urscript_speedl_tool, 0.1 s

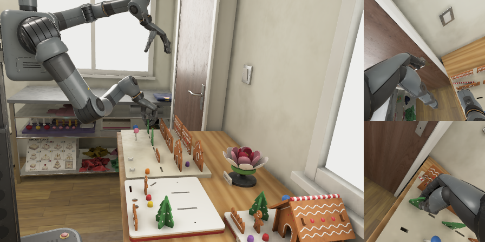R -137 441 1401, 0 100 1, 97 0 23, 3, tips 16 34 124, 24 54 125, 6 54 125, -13 40 67. L -115 84 1462, 0 100 0, -89 0 -47, 96, tips 17 13 122, 29 -106 123, 6 -107 125, -18 -107 121. Base. Camera 513, 2 29 96, 100 -8 0

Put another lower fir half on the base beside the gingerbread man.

speedl(in_tool([0.002, 0.001, -0.009, 0.00, 0.00, 0.00]), a=5) # right
rq_move(255) # right
set_thumb([-0.001, 0.045, -0.008]) # right
set_index([0.000, 0.000, 0.000]) # right
set_middle([0.000, -0.012, -0.001]) # right
set_ring([0.000, 0.000, -0.021]) # right
speedl(in_tool([0.000, 0.000, 0.000, 0.00, 0.00, 0.00]), a=5) # left
rq_move(0) # left
set_thumb([0.000, 0.000, 0.000]) # left
set_index([0.000, 0.000, 0.000]) # left
set_middle([0.000, 0.000, 0.000]) # left
set_ring([0.000, 0.000, 0.000]) # left
set_base([0.000, 0.000, 0.00])
